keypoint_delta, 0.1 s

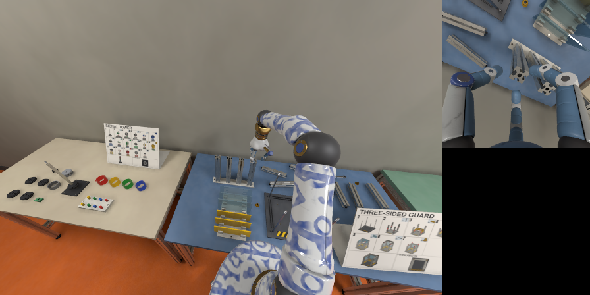R 194 594 568, 0 100 0, -99 0 15, 49, tips 0 -33 147, 28 16 147, -28 16 147. Base. Camera 854, 0 67 74, 100 0 0

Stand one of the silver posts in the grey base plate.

R500505501500500499500500499t500500501i500501500m500501500 B500500500
